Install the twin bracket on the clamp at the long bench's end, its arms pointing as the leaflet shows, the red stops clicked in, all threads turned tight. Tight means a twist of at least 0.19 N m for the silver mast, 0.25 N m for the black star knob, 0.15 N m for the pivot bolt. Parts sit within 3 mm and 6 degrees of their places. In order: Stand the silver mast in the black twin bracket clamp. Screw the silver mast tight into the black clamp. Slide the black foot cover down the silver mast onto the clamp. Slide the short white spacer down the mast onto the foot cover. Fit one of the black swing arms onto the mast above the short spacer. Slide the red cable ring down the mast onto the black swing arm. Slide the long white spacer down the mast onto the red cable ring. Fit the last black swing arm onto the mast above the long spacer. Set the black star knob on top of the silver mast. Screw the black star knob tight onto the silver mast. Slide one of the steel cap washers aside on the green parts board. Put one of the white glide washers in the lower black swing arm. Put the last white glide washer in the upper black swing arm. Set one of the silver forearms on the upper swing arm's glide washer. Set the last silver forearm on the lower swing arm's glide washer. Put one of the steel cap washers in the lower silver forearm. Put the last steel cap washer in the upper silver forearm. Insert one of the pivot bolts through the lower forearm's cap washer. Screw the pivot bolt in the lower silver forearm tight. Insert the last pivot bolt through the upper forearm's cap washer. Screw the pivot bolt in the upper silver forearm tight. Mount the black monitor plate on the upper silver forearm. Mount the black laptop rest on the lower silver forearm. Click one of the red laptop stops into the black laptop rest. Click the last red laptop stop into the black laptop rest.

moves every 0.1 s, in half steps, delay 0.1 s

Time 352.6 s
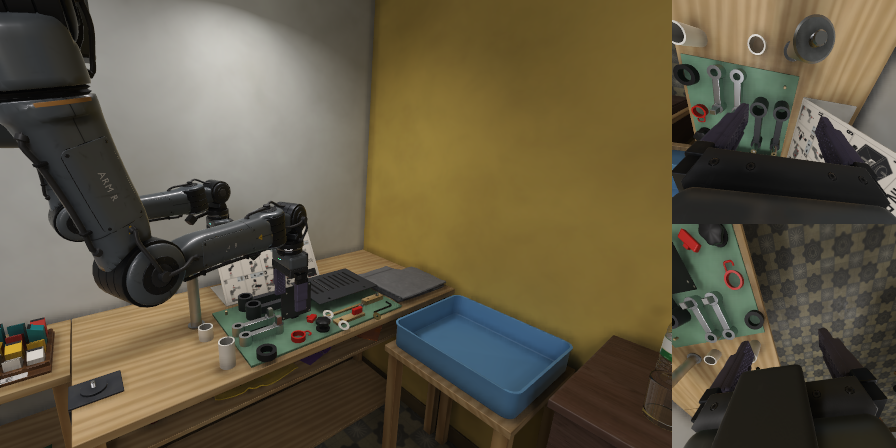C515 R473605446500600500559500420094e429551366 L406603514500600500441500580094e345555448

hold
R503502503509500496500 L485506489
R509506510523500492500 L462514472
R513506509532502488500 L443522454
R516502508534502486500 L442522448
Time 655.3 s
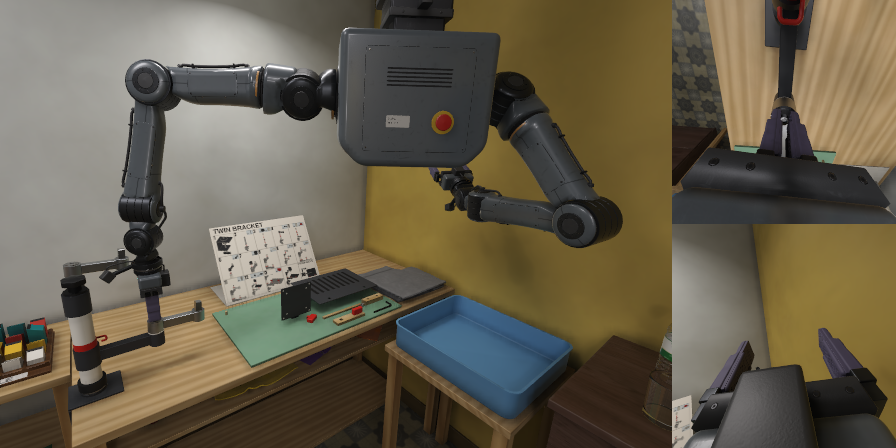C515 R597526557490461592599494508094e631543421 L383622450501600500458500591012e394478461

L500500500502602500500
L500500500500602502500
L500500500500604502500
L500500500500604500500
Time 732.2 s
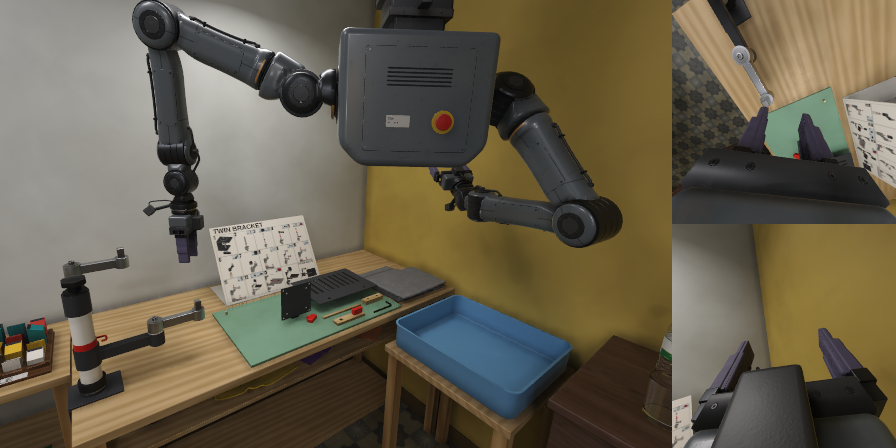C515 R597526557490461592599494508094e631543421 L399592478500600499502501600044e400447464

L587542551502534500500
L585540551502534500500
L585540551500534500500
L585542551500534500500
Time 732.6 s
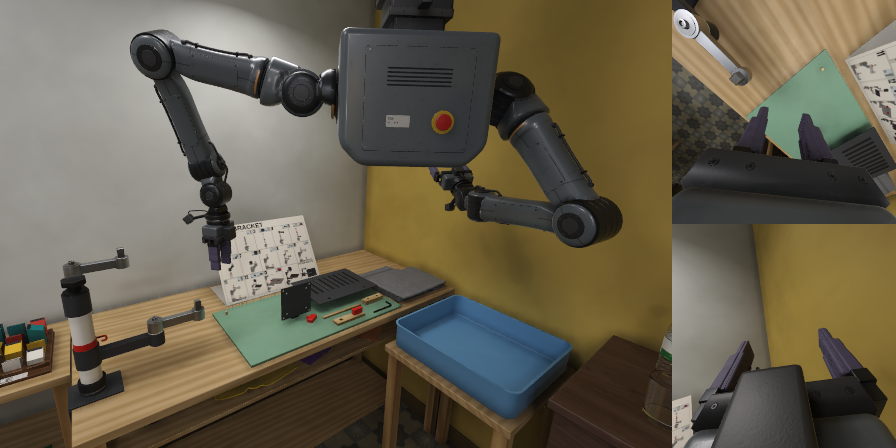C515 R597526557490461592599494508094e631543421 L418601489500600500528500596044e396462467

L587542551500534500500
L585540551500534500500
L585540551500534500500
L585542551500534500500
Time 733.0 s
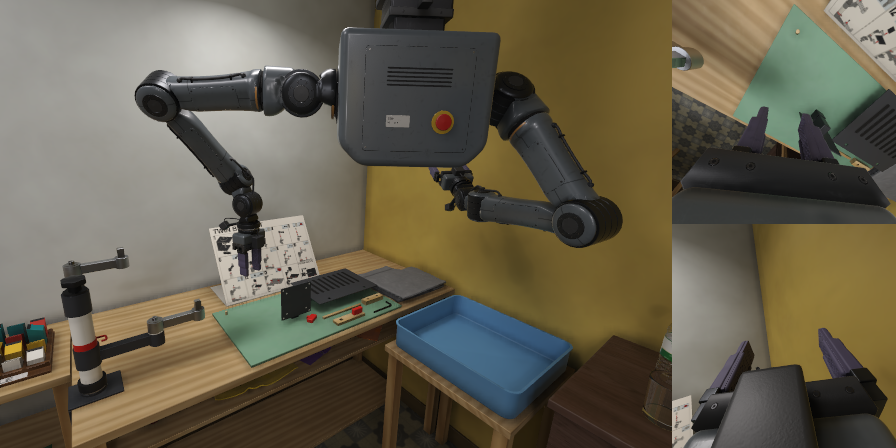C515 R597526557490461592599494508094e630543421 L437610500500600500552500585044e394486469

L586542549500534500500
L584540549500532500500
L577536547500530500500
L565530540500526500500
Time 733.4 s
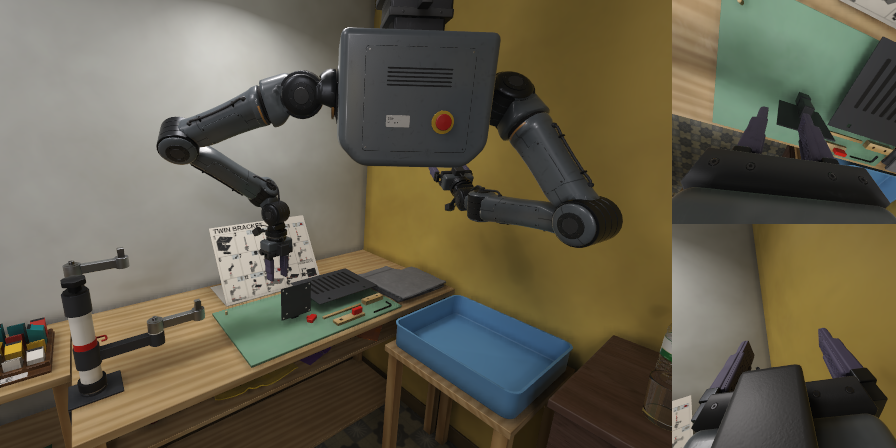C515 R597526557490461592599494508094e630543421 L458620512500600500574500567044e403517477

L538518521500516500500
L512506505
hold
hold
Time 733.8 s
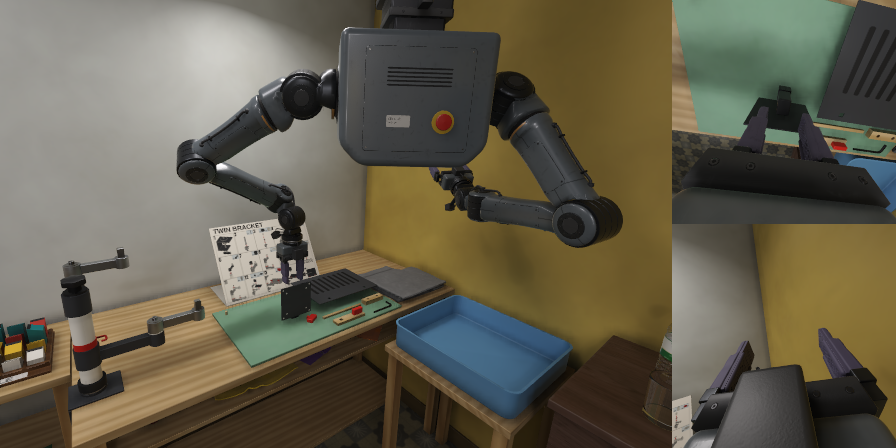C515 R597526557490461592599494508094e631543421 L465624516500600500581500559044e407522480

hold
hold
hold
L500528502
L503558503500498502500e516524504
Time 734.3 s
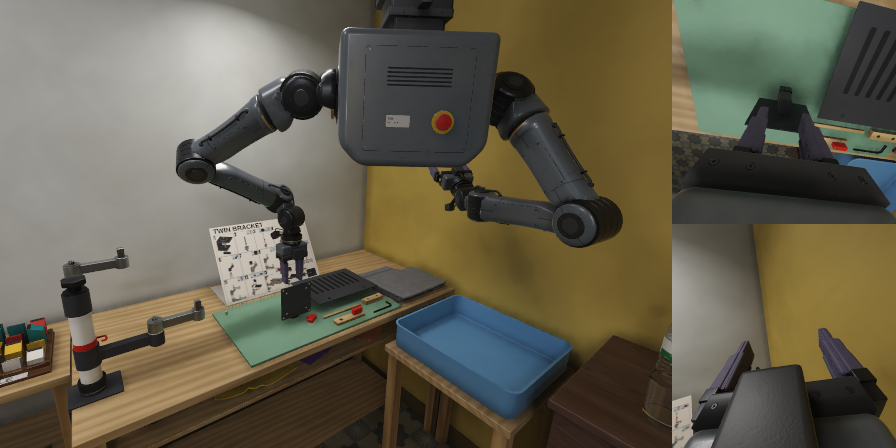C515 R597526557490461592599494508094e631543421 L465624516500600500581500559044e407522480

L502568501
L500562502
L500550498
L500536500
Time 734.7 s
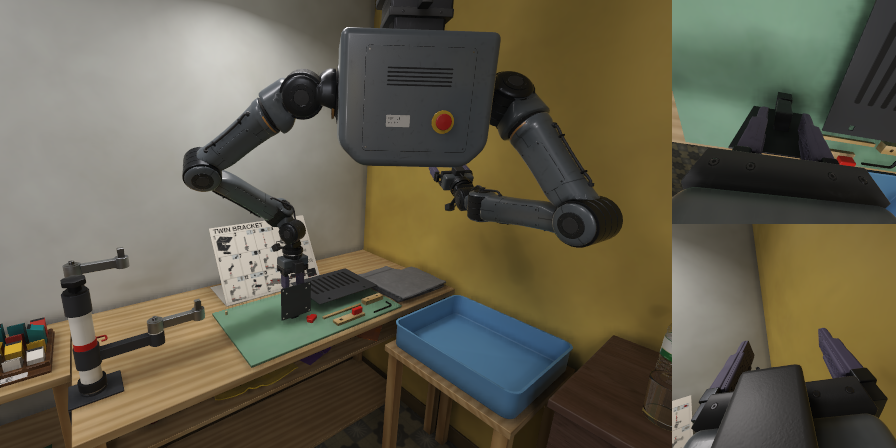C515 R597526557490461592599494508094e631543421 L465637517499600500580501560044e411528481

L500520500
L500506500
hold
hold
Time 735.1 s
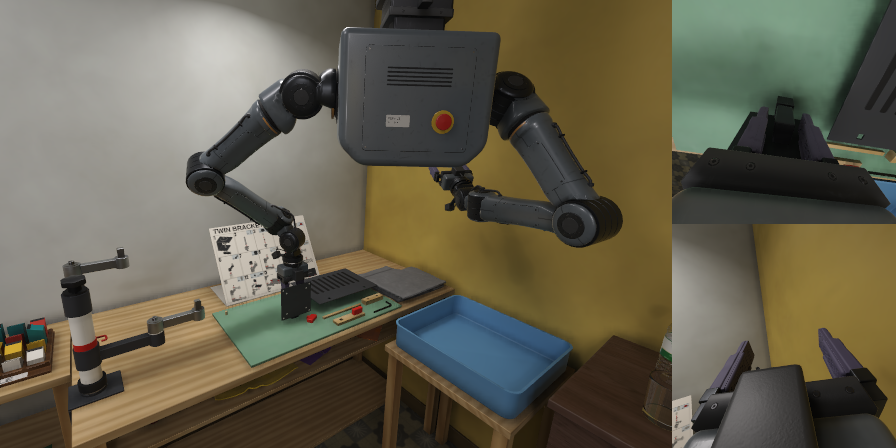C515 R597526557490461592599494508094e631543421 L466642517499600500580500560044e412530481

L500500500500500500460
L500500500500500500460
L500500500500500500460
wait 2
L500500500500500500471
hold
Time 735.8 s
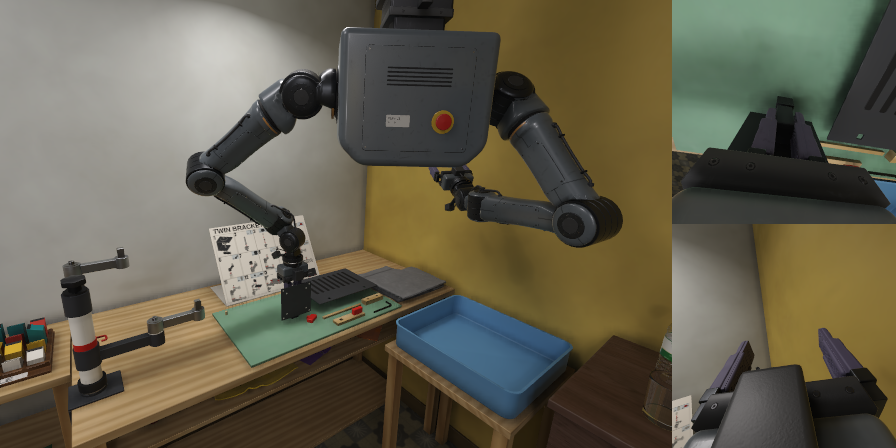C515 R597526557490461592599494508094e631543421 L465642517499600500580500560024e412530481

hold
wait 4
L498472499
L491446496
L466432488
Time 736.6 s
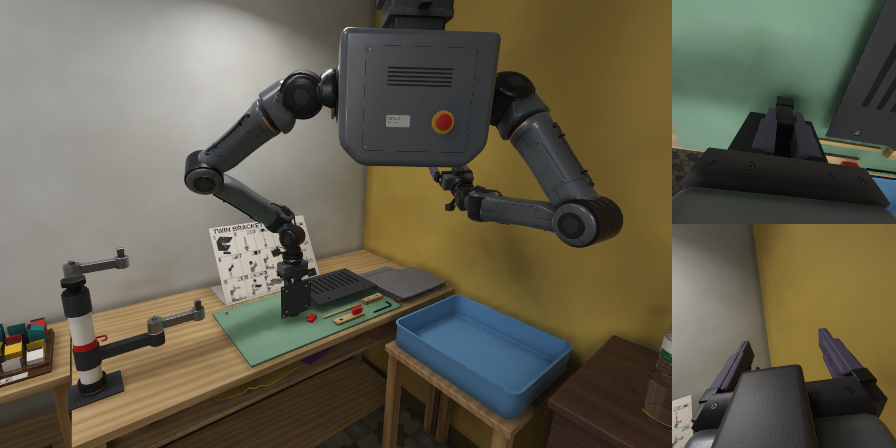C515 R597526557490461592599494508094e631543421 L465638516500600500580500560024e411529480

L440430476
L424432467
L418436467
L415438465
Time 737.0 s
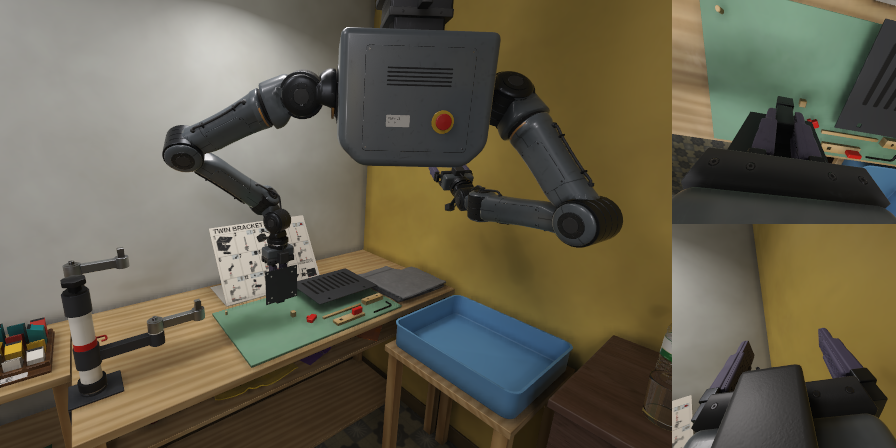C515 R597526557490461591599494508094e631543421 L450622510499600500580500560023e399508474

L415438465
L415438465
L415438465
L415440465
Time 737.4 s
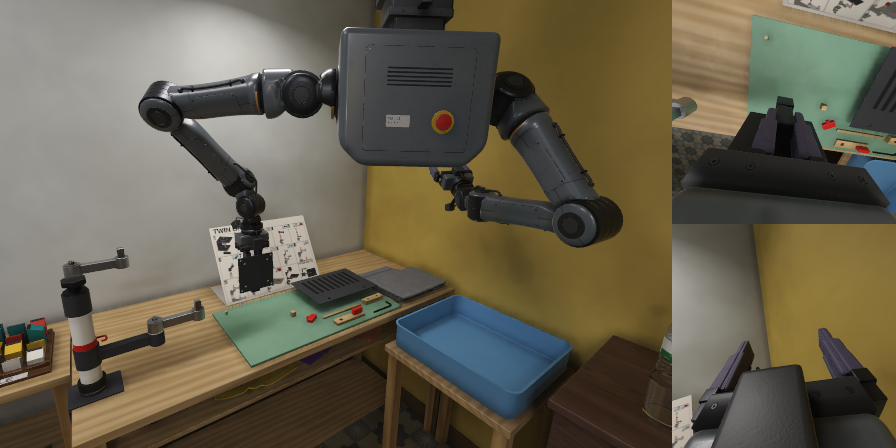C515 R597526557490461591599494508094e631543421 L433610503499600500580500560023e394488470

L415440465
L413440466
L413442464
L411444464e524416482
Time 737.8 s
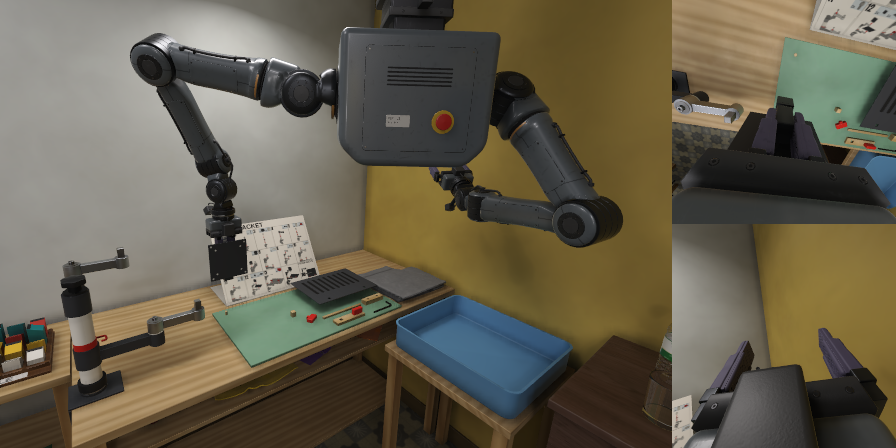C515 R597526557490461591599494508094e631543421 L414597496500600500580500560023e395463467

L411444464
L411444464
L411444464
L410446462
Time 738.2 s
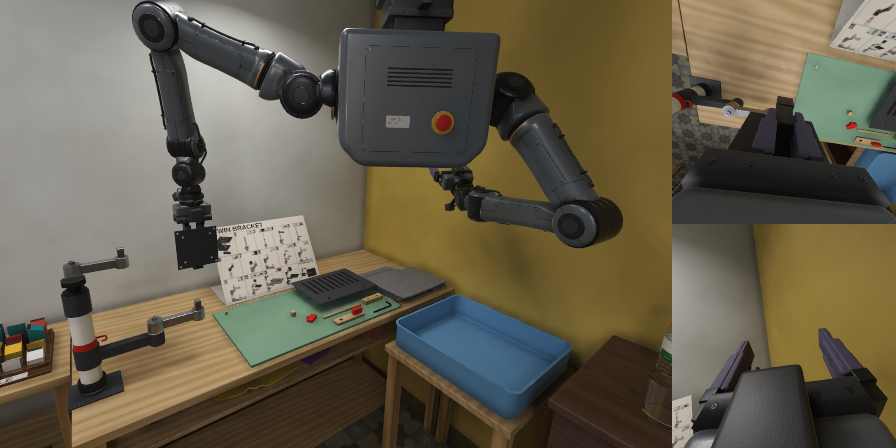C515 R597526557490461592599494508094e631543421 L395585488500600500580500560023e401446463

L412446460
L413448457
L413448456
L414450453
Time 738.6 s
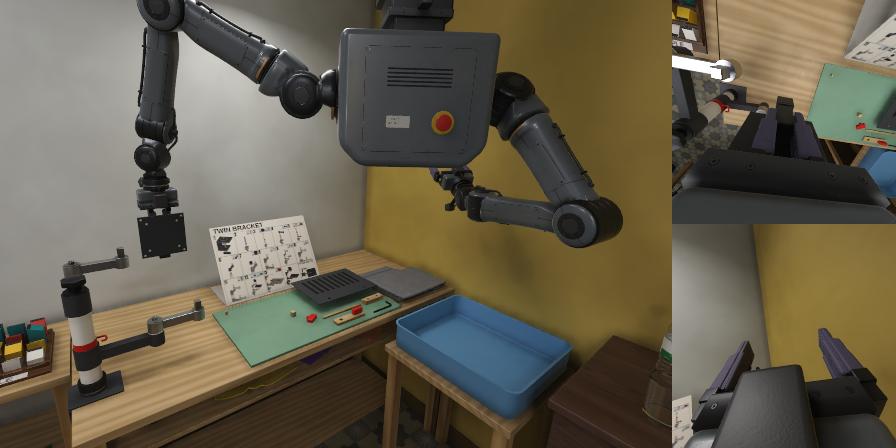C515 R597526557490461592599494508094e631543421 L375574479500600500580500560023e406437461

L418452450
L427458454
L441466461
L468480479
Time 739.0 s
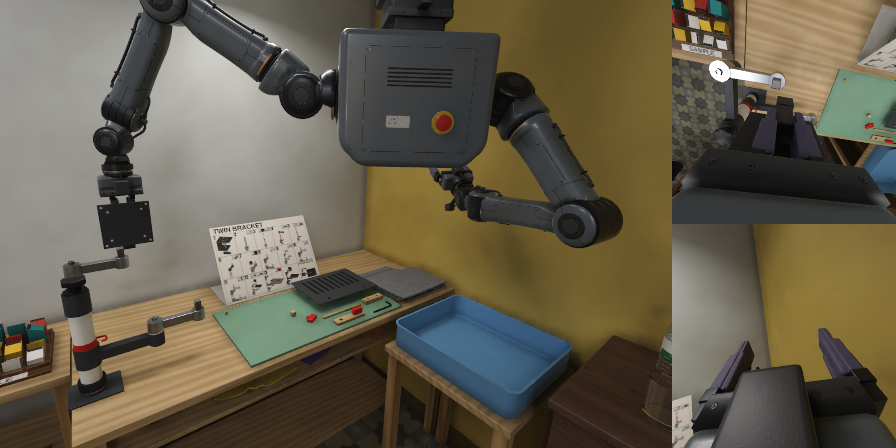C515 R597526557490461592599494508094e631543421 L357563468500600500580500560023e408434459

hold
hold
hold
hold
hold
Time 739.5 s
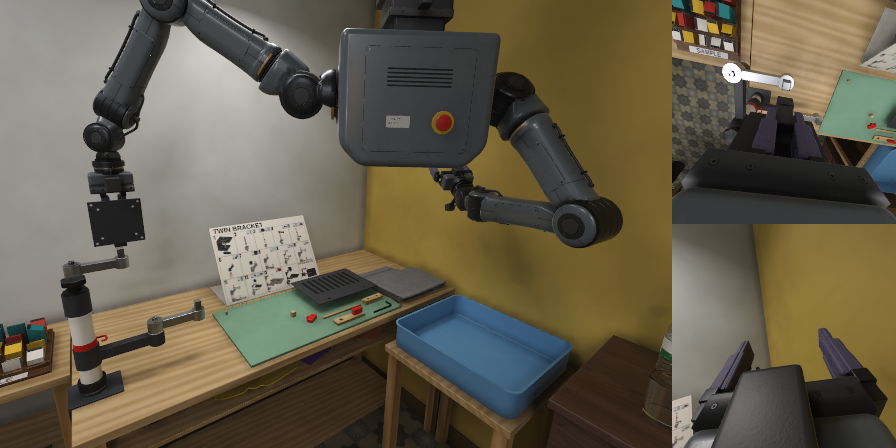C515 R597526557490461592599494508094e631543421 L356563468499600500580500560023e408434459

hold
L485502516
L475506531498498499500
L477506530
L484504518
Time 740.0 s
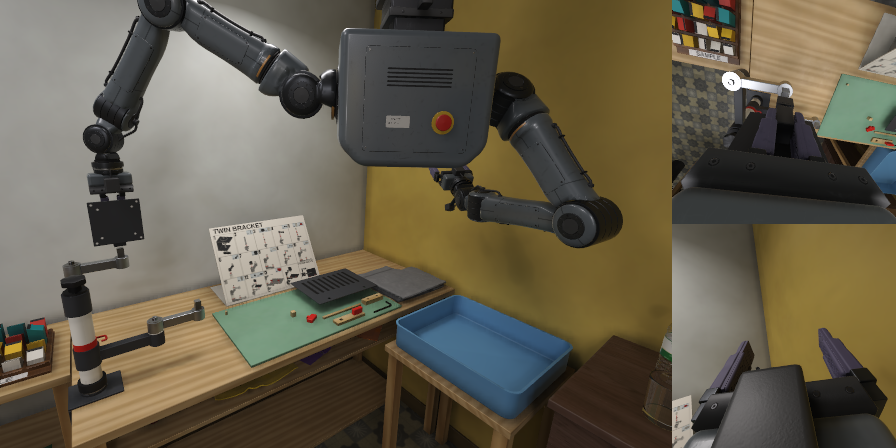C515 R597526557490461592599494508094e631543421 L352564473500600499580500560023e405437461

L492506508
L497508503
L498508500
L500504500
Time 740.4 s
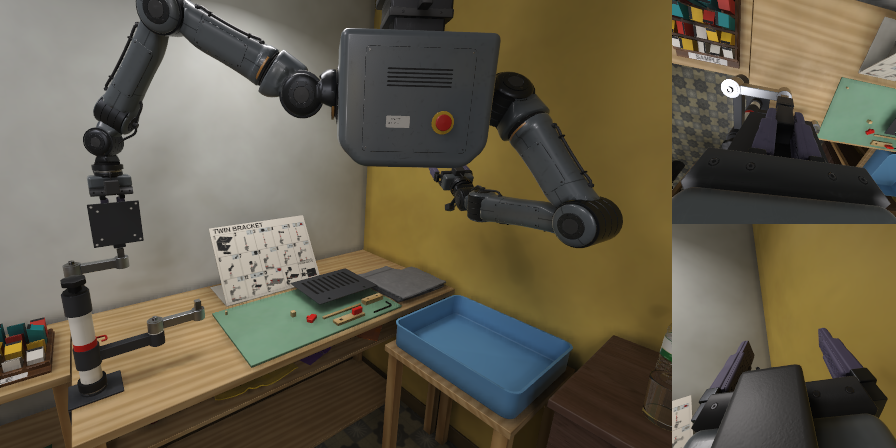C515 R597526557490461592599494508094e631543421 L351566474500600499580501560023e404439462

L500502500
L500502500
L500506500
L500506500
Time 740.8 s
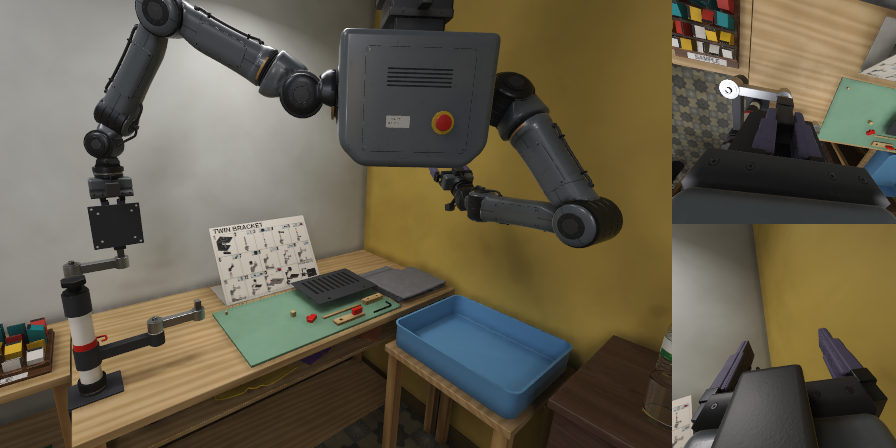C515 R597526557490461592599494508094e631543421 L351567474500600499580501560023e404440462

hold
L498500499
hold
L500498500
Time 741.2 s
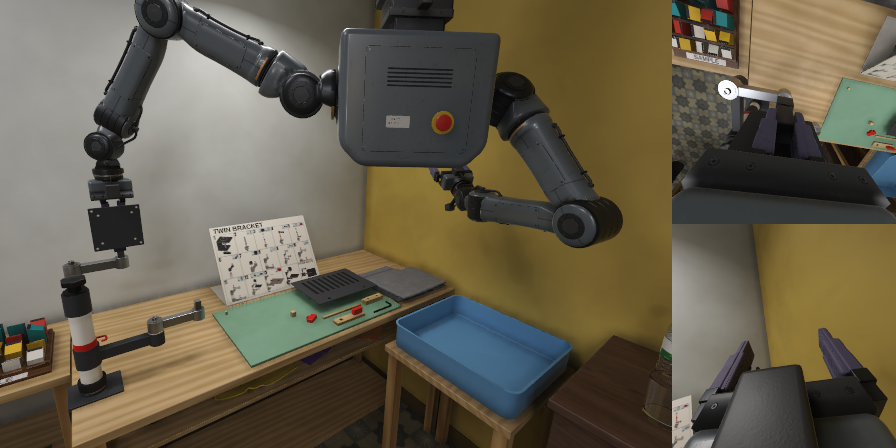C515 R597526557490461592599494508094e631543421 L351568474500600499580500560023e404441462

L500498500
L500510500
L500522500
L500522500
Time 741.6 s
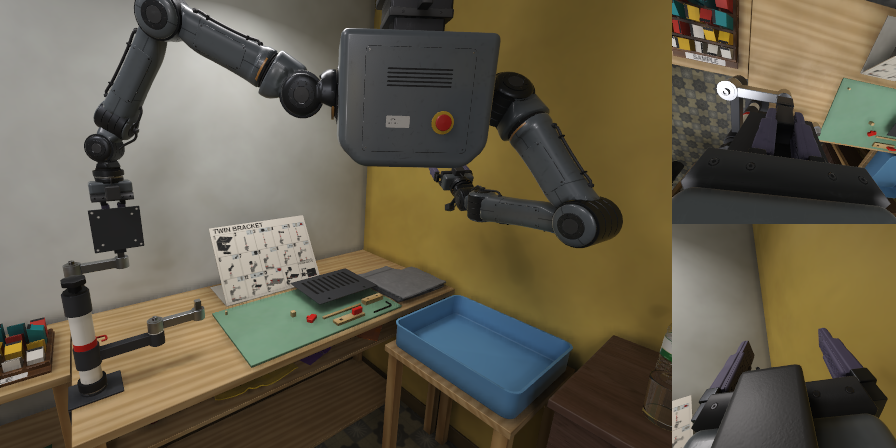C515 R597526557490461592599494508094e631543421 L351570474500600499580500560023e403441462

L498514500
L498506500
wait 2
L500502498500500500520
hold
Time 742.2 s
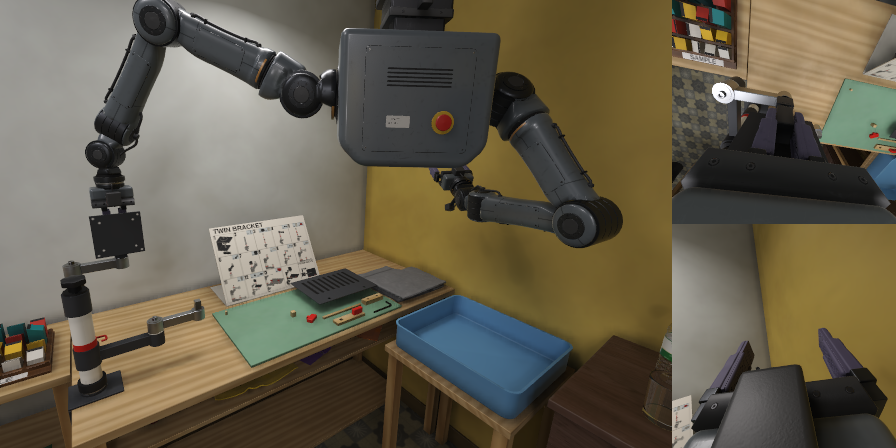C515 R597526557490461592599494508094e631543421 L351573474500600499580500560023e402444462

hold
hold
hold
hold
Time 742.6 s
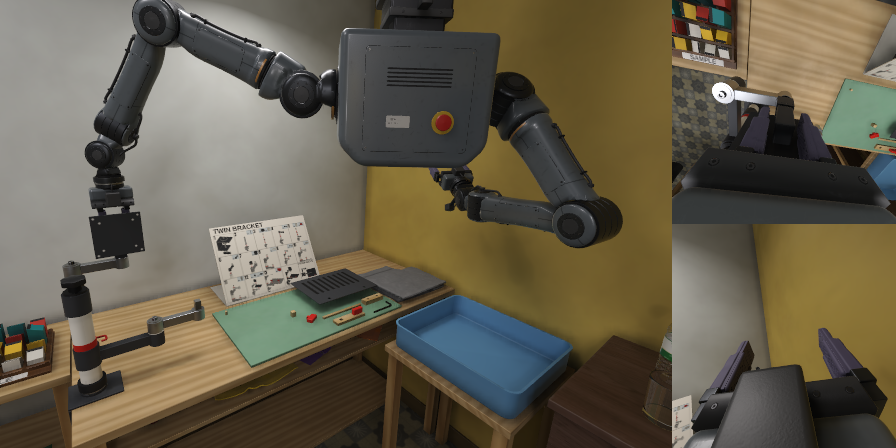C515 R597527557490461592599494508094e631543421 L351573473500600499580500560044e402444462

hold
hold
L500496502
L500472502
L500448502
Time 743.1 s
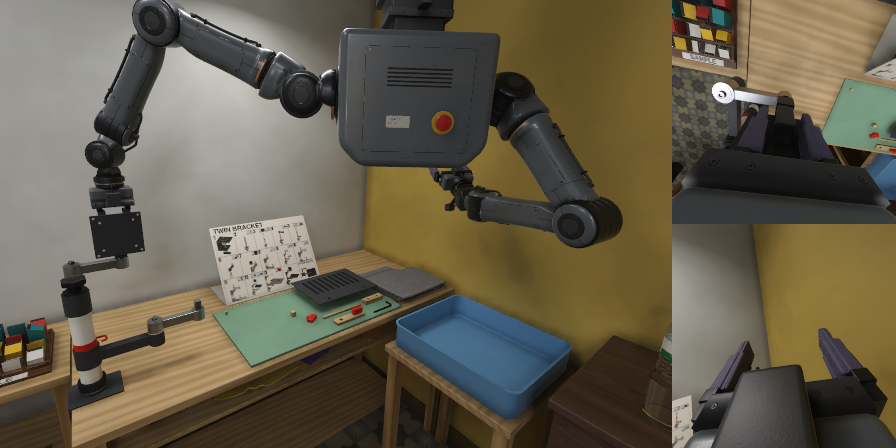C515 R597526557490461592599494508094e631543421 L351572474500600499580500560043e402443462

L503448512501500498500
L511464528503500495474
L526486555504500493500
L543508576508500490500
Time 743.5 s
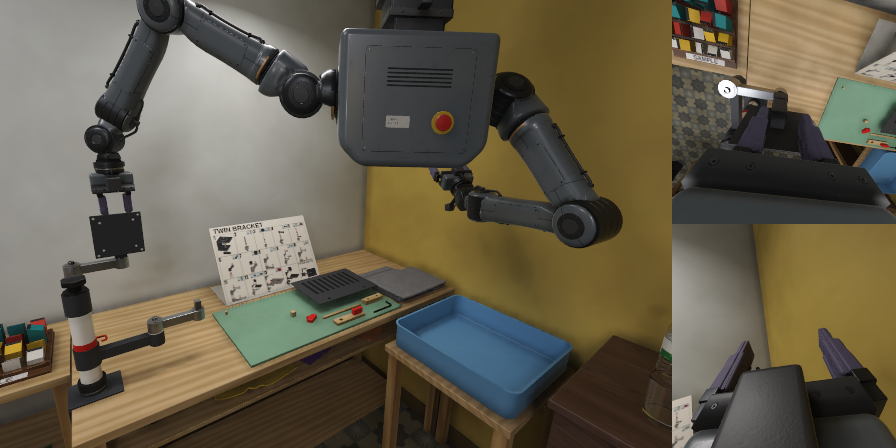C515 R597527557490461592599494508094e631543421 L352563477501600500580499560043e405437462

L569524570511500487500
L586530549511500485500
L596532532511500485500
L603532524511500487500
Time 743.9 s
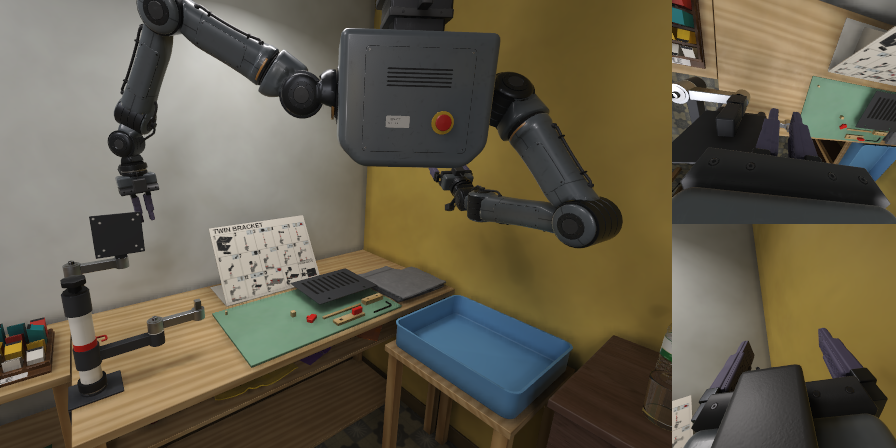C515 R597526557490461592599494508094e631543421 L366567490511599507579487560017e405438462

L605532517511500487500
L606532511511500485500
L605532509511500485500
L607530507511500487500
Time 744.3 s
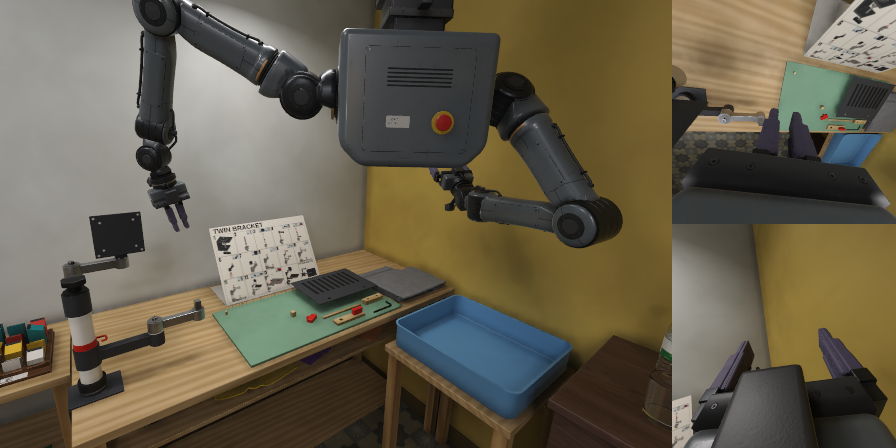C515 R597526557490461592599494508094e631543421 L389574494521597515577474558017e405439458

L606530505511498487500
L604530505511498485500
L605530507511498485500
L605528507511498487500
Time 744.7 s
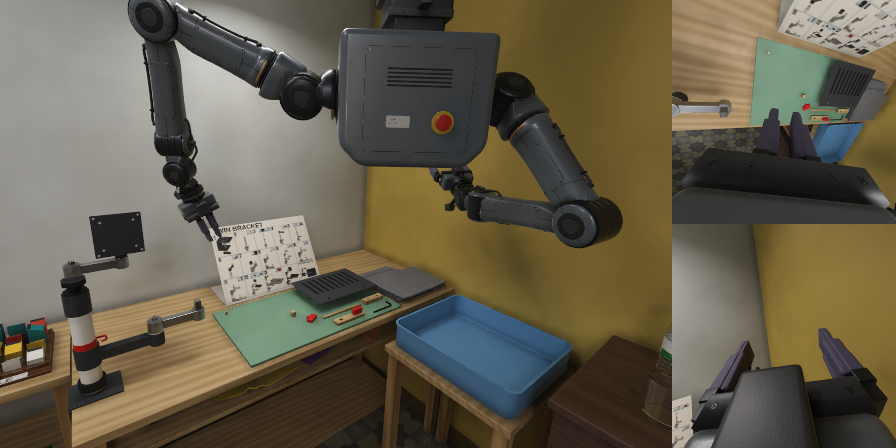C515 R597526557490461592599494508094e631543421 L416582496532592524572460556017e402446456

L605528507511496487500
L605530507511496487500
L604530505511496487500
L604530505511496487500
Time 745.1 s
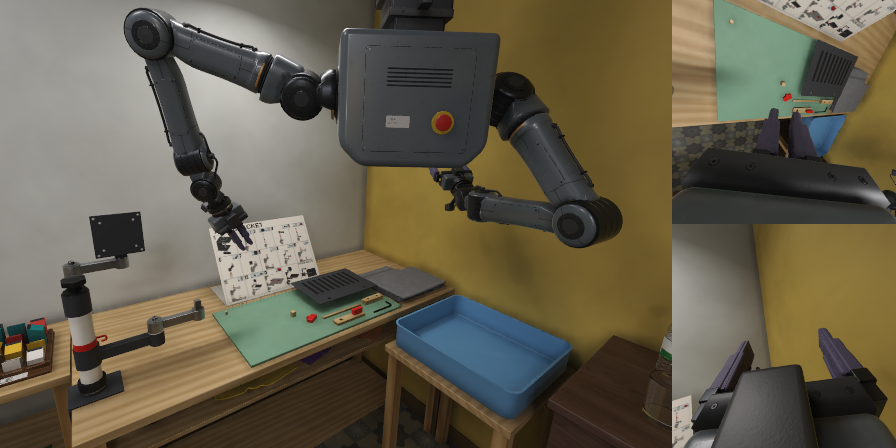C515 R597526557490461592599494508094e631543421 L436588497539587531567450555017e398454457

L605528507511496487500
L605528507511496487500
L604528505511496487500
L604530505511496487500
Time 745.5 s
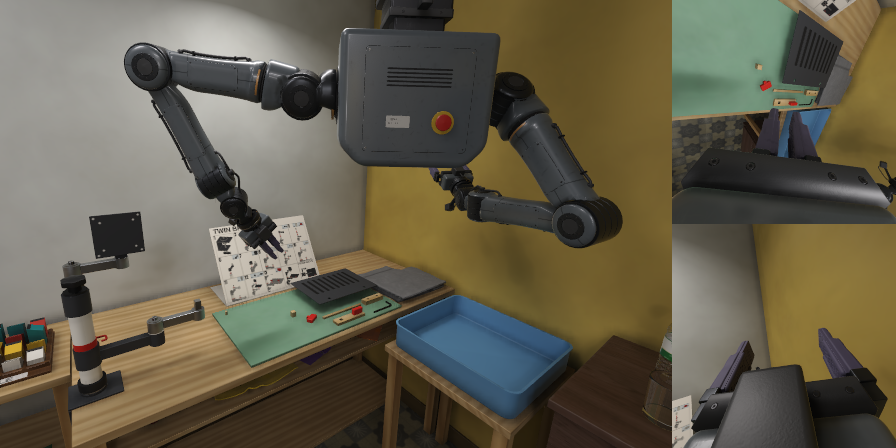C515 R597526557490461592599494508094e631543421 L459594498546579540560439552017e394471461

L604530505511496487500
L604528505511496487500
L604528505512496489500
L602528506514496488500e534620521
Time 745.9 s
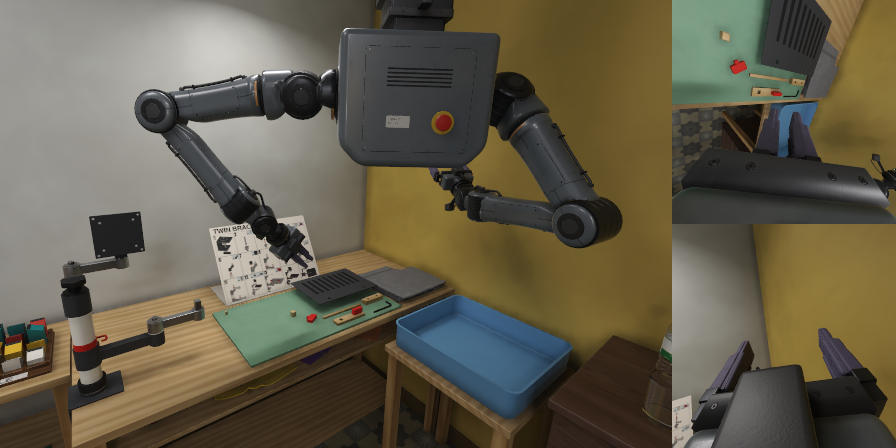C515 R597526557490461592599494508094e631543421 L486601499553569548551428547017e397502467

L602528506513496486500
L605528507511496487500
L604528505512496489500
L604528505512496489500
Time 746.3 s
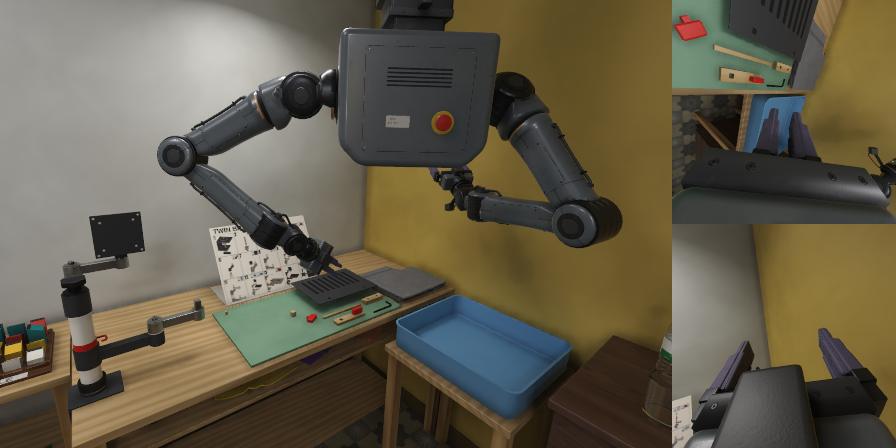C515 R597526557490461592599494508094e631543421 L506607500558560555543420542017e405522469

L602528506512496489500
L602526506514496488500e585588495
L604526503514496488500e591580494
L603526499512496489500e596572489
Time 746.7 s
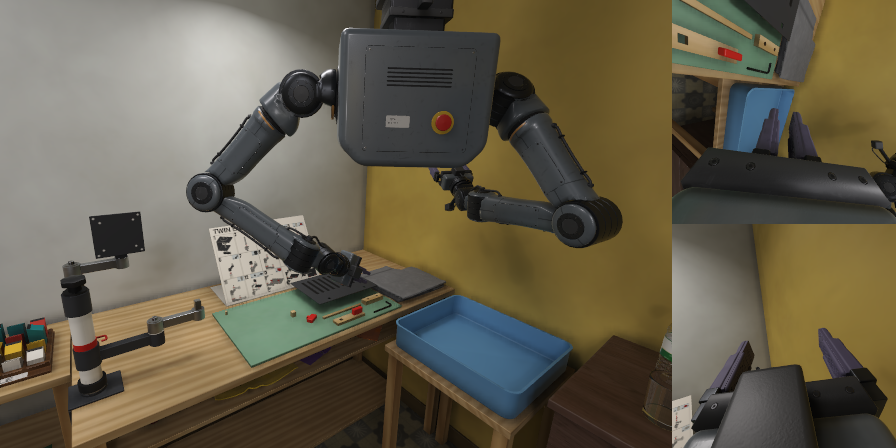C515 R597526557490461592599494508094e631543421 L528613501561549562534413535017e422543468

L602524496512496489500
L600520490512496489500
L593514477512496489500
L581506462510496491500
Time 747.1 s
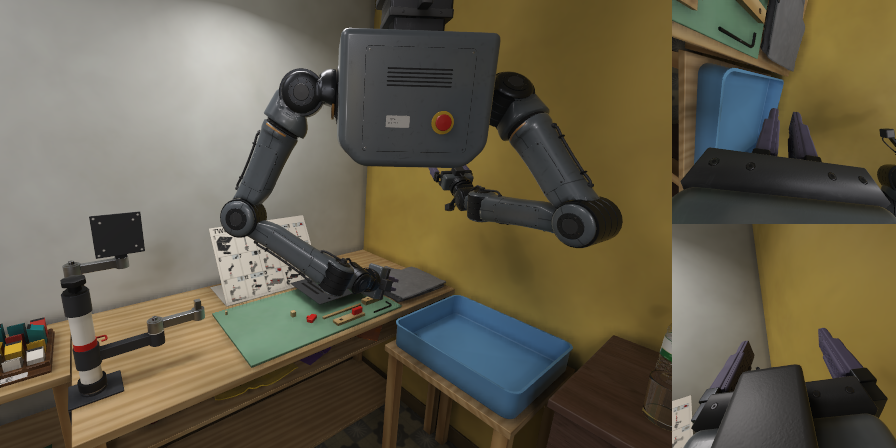C515 R597526557490461592599494508094e631543421 L554619500563536569524407527017e449559462

L557494449508496492500
L535488448509498494500
L514492466505500497500
L503496489
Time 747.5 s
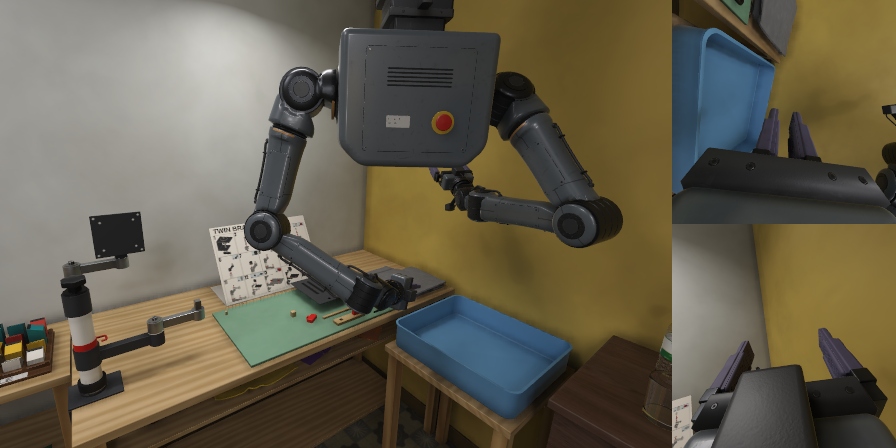C515 R597526557490461592599494508094e631543421 L565618490563528573519404521017e459561455

hold
hold
hold
B501499504
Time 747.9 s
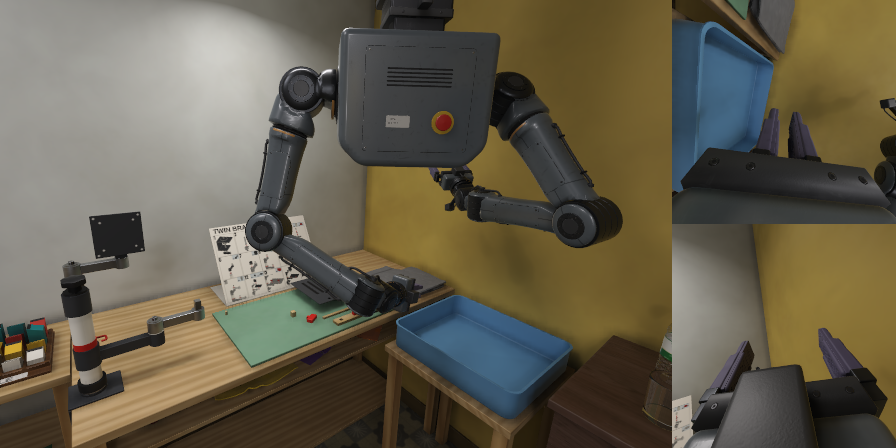C515 R597526557490461592599494508094e631543421 L565617489563527573518404521017e459561454

B502498511
B504496519
B506495526
B507493533
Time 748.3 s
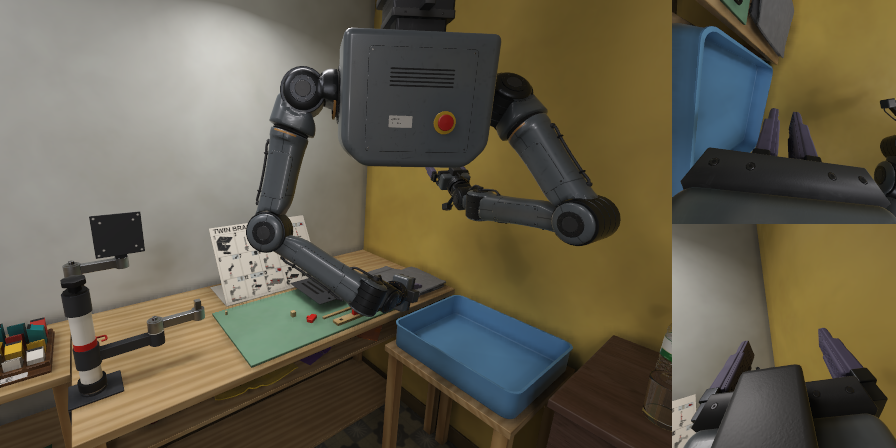C515 R594527560486461591599494512094e633543425 L565617491560527575517404521017e460561452

B508492541
B510491548
B512490553
B513488558
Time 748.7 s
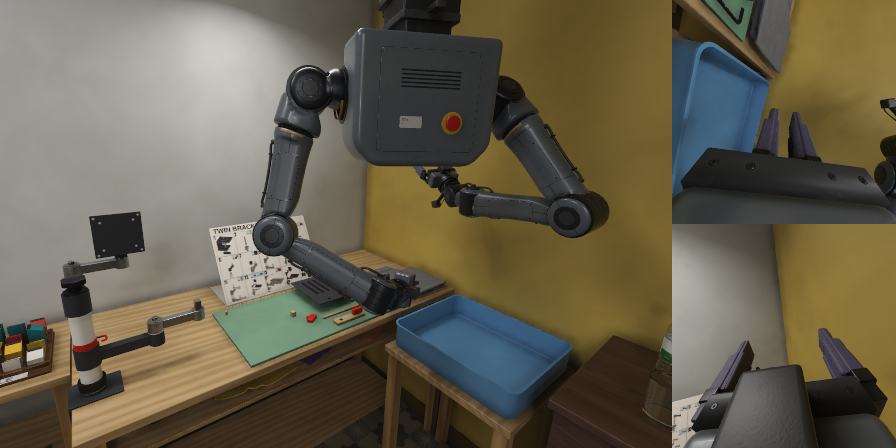C515 R584527570474461588597494525094e639543440 L564617498550527582514404524017e465561447

B513487564
B514487569
B516486573
B517486576
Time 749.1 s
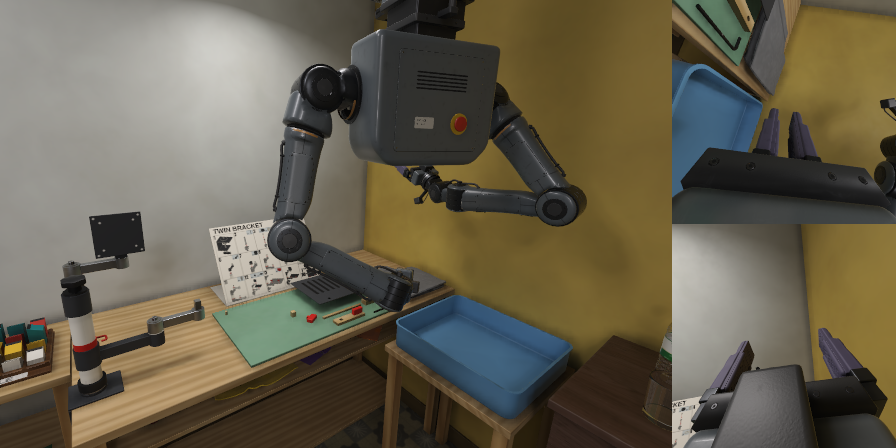C515 R563527585455461580588494547094e647543473 L560617510529528592508404526017e476561436

B517485579
B517485580
B518484581
B518484582
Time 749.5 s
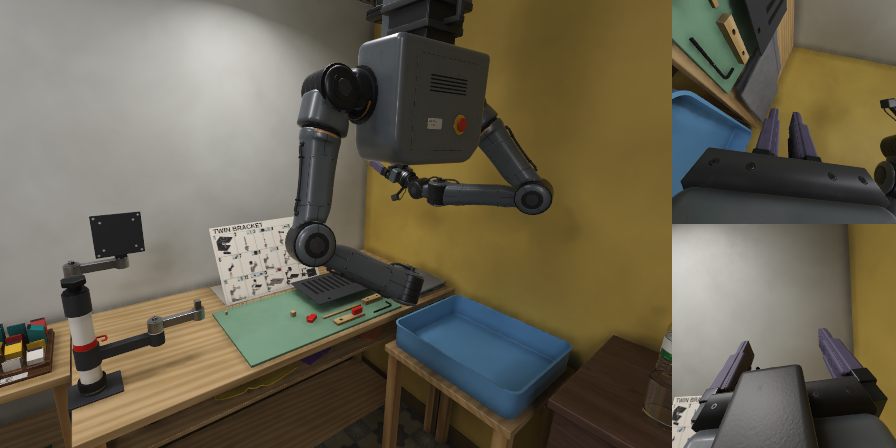C515 R541527594439461569576494564094e647543498 L554617520509527596503404527017e486561431

B518485583
B517485581
B517485579
B517485577
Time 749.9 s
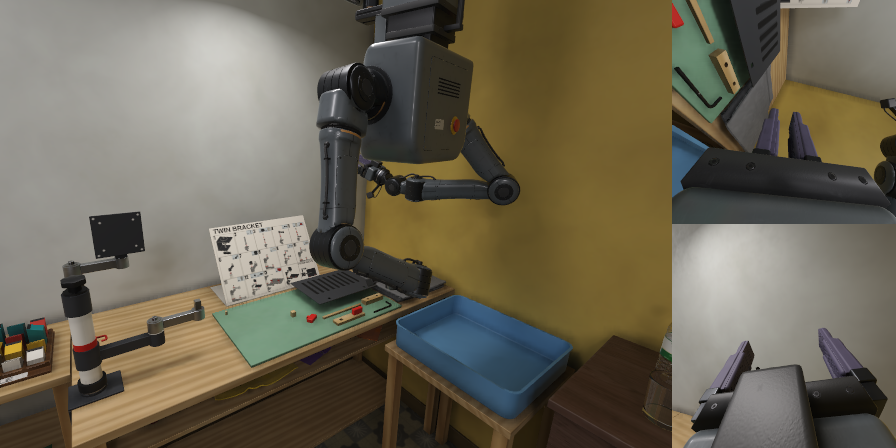C515 R513526598424461551558494581094e640543532 L544617530485527595496404527017e501561426

B516486573
B515487569
B514488565
B513488561
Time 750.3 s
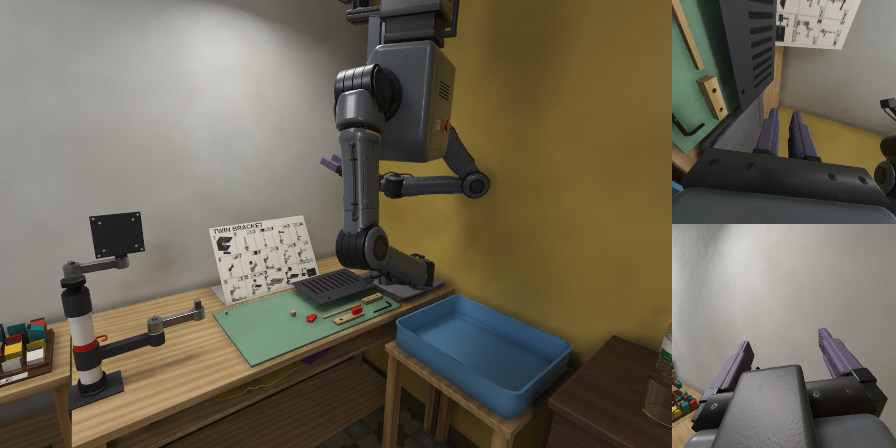C515 R489526596414461533538494592094e626543560 L534617536465527589490404526017e515561426

B511489555
B510490549
B509492542
B508493535
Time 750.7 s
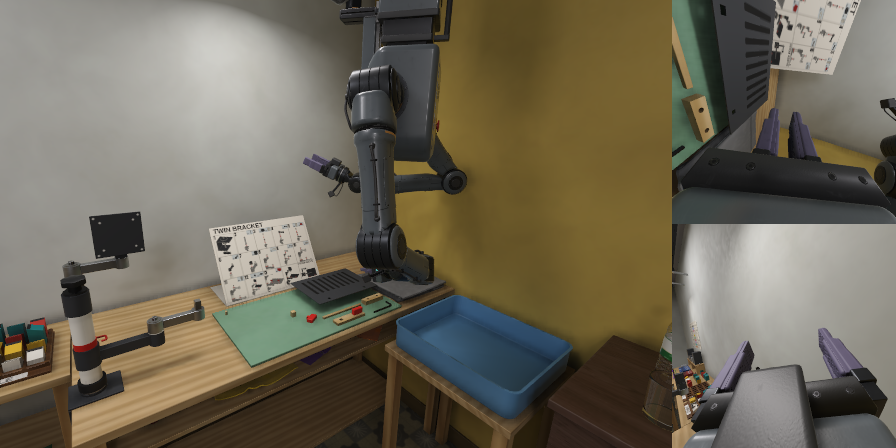C515 R470526590410461517521494598094e609543582 L525617540449527582485404523017e527561428

B506495528
B504496521
B502497513
hold
